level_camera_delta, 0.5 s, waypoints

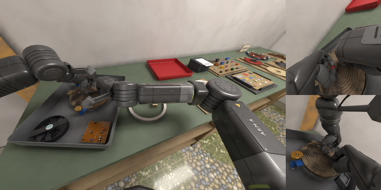R -175 328 326, -38 89 26, -50 -43 75, 0, tips 15 46 123, 24 51 125, 5 50 124, -10 43 56, -22 42 51. L -233 332 343, 0 100 -1, -2 -1 -100, 1, tips 18 -35 107, 18 -58 109, 6 -45 63, -10 -42 56, -22 -41 51. Base. Head -12 28. Camera 385, 4 70 71, 100 -6 0

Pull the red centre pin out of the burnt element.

R501509500499500499500t502515494i497490496m500492497r500500500l501499501 L500491501501500500499t504473480i506527477m500500500r499500500l500500500 B500500500
